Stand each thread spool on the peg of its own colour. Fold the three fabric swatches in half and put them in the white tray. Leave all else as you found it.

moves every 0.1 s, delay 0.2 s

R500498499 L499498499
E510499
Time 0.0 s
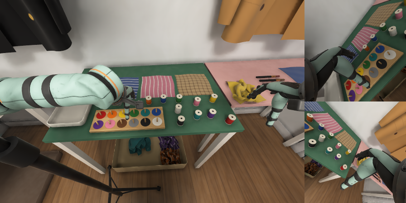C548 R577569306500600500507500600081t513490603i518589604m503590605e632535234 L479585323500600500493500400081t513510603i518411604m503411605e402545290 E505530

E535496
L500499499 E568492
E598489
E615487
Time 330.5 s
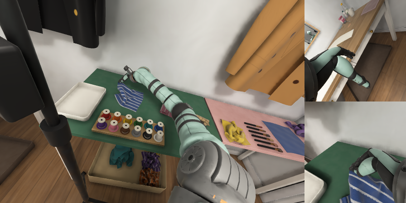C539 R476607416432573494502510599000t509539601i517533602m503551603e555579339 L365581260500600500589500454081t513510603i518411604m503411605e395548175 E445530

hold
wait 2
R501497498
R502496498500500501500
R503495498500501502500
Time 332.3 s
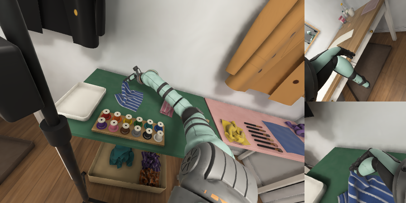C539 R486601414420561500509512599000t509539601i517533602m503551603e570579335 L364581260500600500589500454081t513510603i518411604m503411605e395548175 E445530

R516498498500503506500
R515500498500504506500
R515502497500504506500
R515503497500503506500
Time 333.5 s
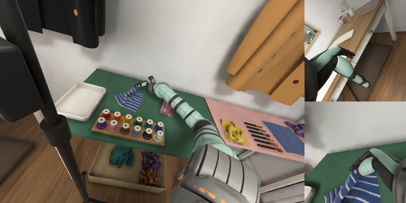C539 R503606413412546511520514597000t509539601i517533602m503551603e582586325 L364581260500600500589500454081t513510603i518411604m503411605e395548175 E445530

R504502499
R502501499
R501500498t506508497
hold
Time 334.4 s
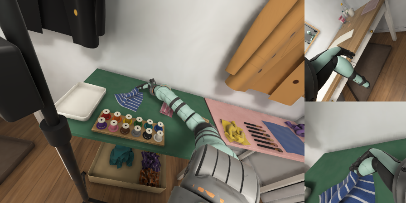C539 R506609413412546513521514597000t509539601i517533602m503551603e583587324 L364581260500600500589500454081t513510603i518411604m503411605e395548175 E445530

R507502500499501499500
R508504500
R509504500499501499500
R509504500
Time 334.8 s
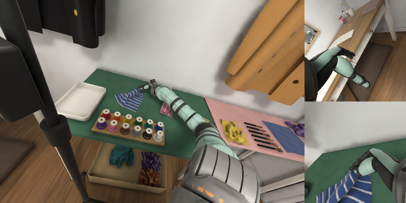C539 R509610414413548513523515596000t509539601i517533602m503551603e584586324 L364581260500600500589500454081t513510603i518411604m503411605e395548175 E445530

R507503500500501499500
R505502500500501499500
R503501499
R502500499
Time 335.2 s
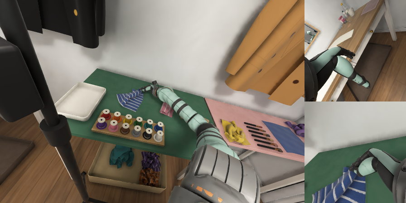C539 R512613414414549514524515596000t509539601i517533602m503551603e585586323 L364581260500600500589500454081t513510603i518411604m503411605e395548175 E445530

hold
hold
hold
Rt505505498i500497498m501500500
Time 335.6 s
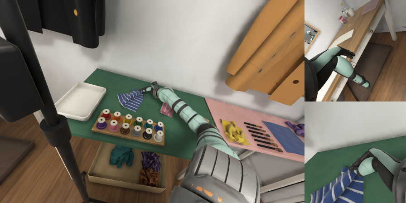C539 R513613414414549514525515596000t509539601i517533602m503551603e585586323 L364581260500600500589500454081t513510603i518411604m503411605e395548175 E445530

Rt504493502i501513504m500506501
Rt503478504i502528504m500513502
Rt503473504i501530504m500515502
Rt504477503
Ri500513499
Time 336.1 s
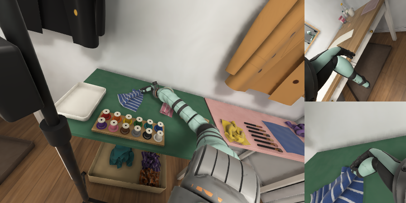C539 R513613414414549514525515596021t511524604i517553606m503562605e585586323 L364581260500600500589500454081t513510603i518411604m503411605e395548175 E445530

hold
Rt501498500
hold
hold
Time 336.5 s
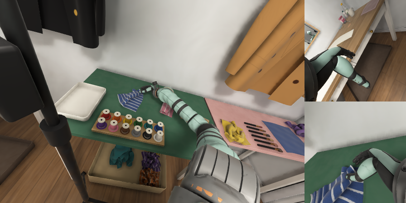C539 R513613414414549514525515596042t512512605i517566605m504567605e585586323 L364581260500600500589500454081t513510603i518411604m503411605e395548175 E445530

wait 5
R501497498
R502495498
R504494499
R505493498
R505491498
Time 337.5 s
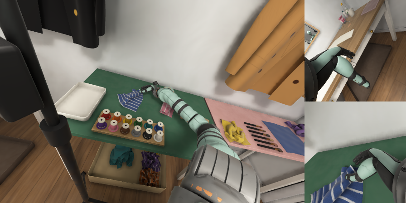C539 R514612414414549514525516596042t513512605i517566605m504567605e586586323 L364581260500600500589500454081t513510603i518411604m503411605e395548175 E445530

R504489498499501499500
R502487497498502496500
R498485495497504493500
R493484494496506490500
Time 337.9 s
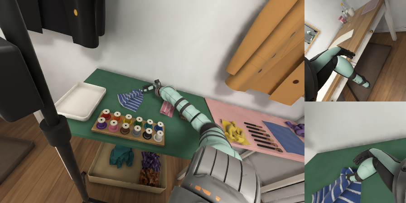C539 R515609414416552515527516595042t513512605i517566605m504567605e588583323 L364581260500600500589500454081t513510603i518411604m503411605e395548175 E445530

R488485494495507489500
R485487494495507488500
R488491495496506490500
hold
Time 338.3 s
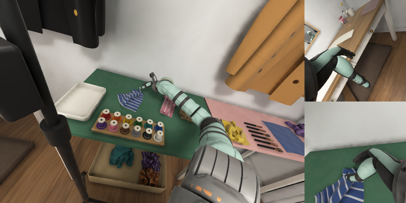C539 R512604412425564518537518591042t513512605i517566605m504567605e586579326 L364581260500600500589500454081t513510603i518411604m503411605e395548175 E445530

R499497498
hold
hold
R492498496497503494500
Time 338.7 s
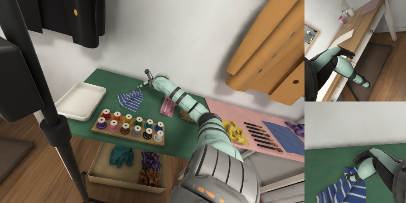C539 R510603411430569519542518589042t513512605i517566605m504567605e584576329 L365581260500600500589500454081t513510603i518411604m503411605e395548175 E445530

R484498493495506489500
R481497492495507487500
R482497492494508487500
R482497492494508487500
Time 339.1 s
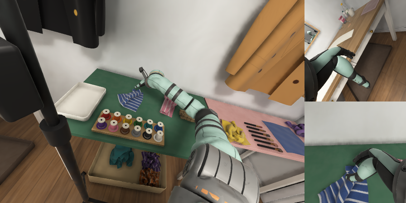C539 R504604409442579520551517585042t513512605i517566605m504567605e577574334 L364581260500600500589500454081t513510603i518411604m503411605e395548175 E445530

R482497493494507487500
R482498493494507488500
R482500492495507488500
R483502492495507487500
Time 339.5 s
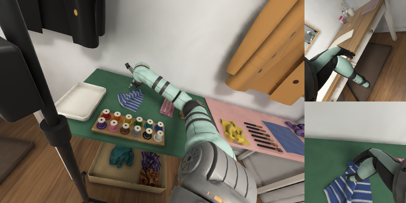C539 R497604407460590517563513576042t513512605i517566605m504567605e562572340 L364581260500600500589500454081t513510603i518411604m503411605e395548175 E445530

R485502493495507488500
R487503494495506490500
R489505494496505490500
R491505495497505492500
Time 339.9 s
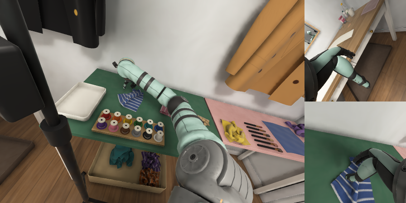C539 R490606404478597513572507569042t513512605i517566605m504567605e546574342 L364581260500600500589500454081t513510603i518411604m503411605e395548175 E445530

R492504496497504493500
R494503496498503494500
R496502496499503496500
R498500497499502497500
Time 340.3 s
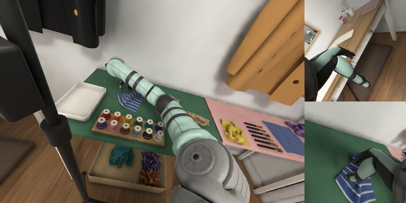C539 R487609403489599510577502564042t513512605i517566605m504567605e537574342 L365581260500600500589500454081t513510603i518411604m503411605e395548175 E445530

R499499498499501498500
hold
hold
R501498498
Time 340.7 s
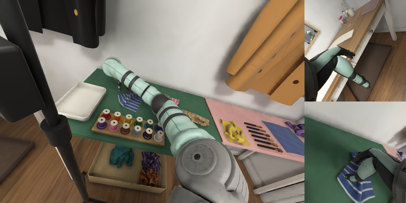C539 R486610402494599508578500562042t513512605i517566605m504567605e532574341 L365581260500600500589500454081t513510603i518411604m503411605e395548175 E445530

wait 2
R501500498500501500500
R501502499499502500500
R501504499499503499500
R502506499499503499500
R502508498499503499500
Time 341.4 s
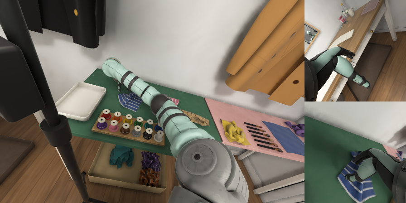C539 R486611402494600507580500560042t513512605i517566605m504567605e531575341 L365581260500600500589500454081t513510603i518411604m503411605e395548175 E445530

R501508498499502499500
R501508499499502500500
R501507499
R501504498
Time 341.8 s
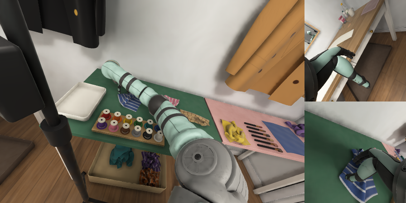C539 R486615402496600506582500557042t513512605i517566605m504567605e529576340 L365581260500600500589500454081t513510603i518411604m503411605e395548175 E445530

R501502498
hold
hold
hold
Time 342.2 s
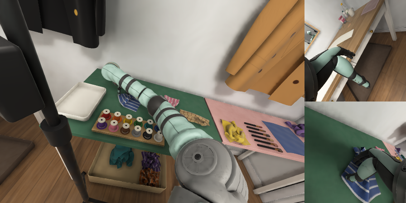C539 R487618402496600506582500557042t513512605i517566605m504567605e529576340 L365581260500600500589500454081t513510603i518411604m503411605e395548175 E445530

R500499498
hold
R500500499
R500501499
R501501498
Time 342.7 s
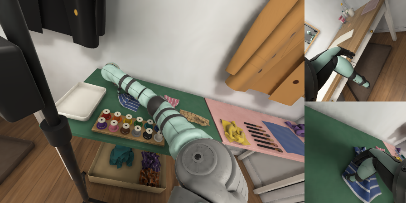C539 R486618402496600506582500557042t513512605i517566605m504567605e528577340 L365581260500600500589500454081t513510603i518411604m503411605e395548175 E445530

R501500498
hold
hold
R501500499t500506500i500496501m500495500
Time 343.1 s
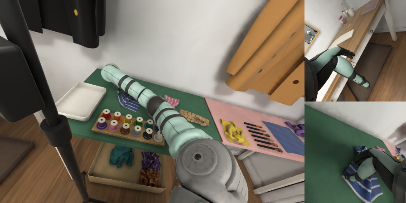C539 R486619402496600506582500557042t513512605i517566605m504567605e528577340 L365581260500600500589500454081t513510603i518411604m503411605e395548175 E445530

hold
R501500498500500500500i500495500
R500500498t500505500i500494500m500495500
Rt500505500i500494500m500495500
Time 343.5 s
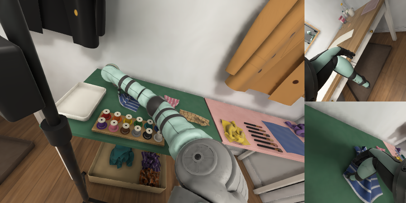C539 R486619402496600506582500557036t513515605i517563606m504565605e528577340 L365581260500600500589500454081t513510603i518411604m503411605e395548175 E445530

R500501498i500495500
Rt500505500i500494500m500499500
Rt500505500i500494500
Rt500505500i500494500
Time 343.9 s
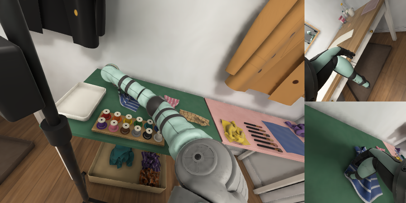C539 R486619402497600506582499557028t513520605i517557606m504564606e528577340 L364581260500600500589500454081t513510603i518411604m503411605e395548175 E445530

Rt500505500i500494500
R501500499t500505500i500494500m500499500
Rt500507500i500494500
R501501499t500507500i500493500
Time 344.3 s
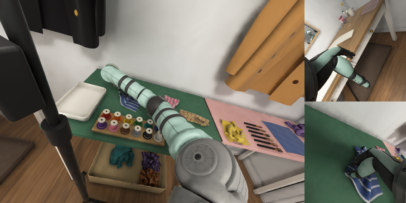C539 R486619402496600506582500557021t513524605i517549606m504565606e528577340 L364581260500600500589500454081t513510603i518411604m503411605e395548175 E445530

Rt500508499i500493499m500499500
Rt500503499i500493499
R502501499t500508498i500496499m500498500
Rt501515495i500493497m500496499
